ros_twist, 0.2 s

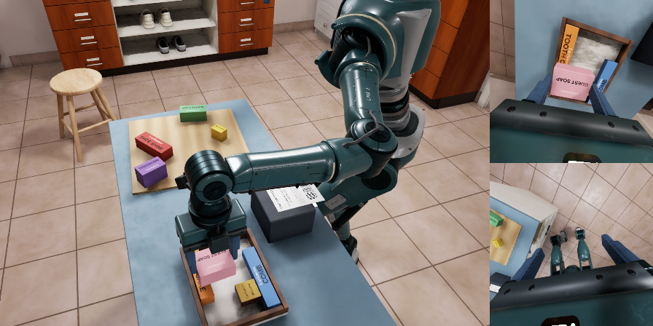R 404 -102 1165, 0 0 -100, 0 -100 0, 110. L 120 750 965, 1 -1 -100, -63 -78 0, 68. Base. Camera -123 1100 1560, 35 -67 -65, -88 -47 1

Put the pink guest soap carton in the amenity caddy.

right_twist: {linear: {x: 0.000, y: 0.000, z: 0.000}, angular: {x: 0.00, y: 0.00, z: 0.00}}
right_gripper: {position: 0.110}
left_twist: {linear: {x: -0.136, y: 0.126, z: -0.049}, angular: {x: 0.00, y: 0.00, z: -0.12}}
left_gripper: {position: 0.062}
cmd_vel: {linear: {x: 0.000, y: 0.000}, angular: {z: 0.00}}
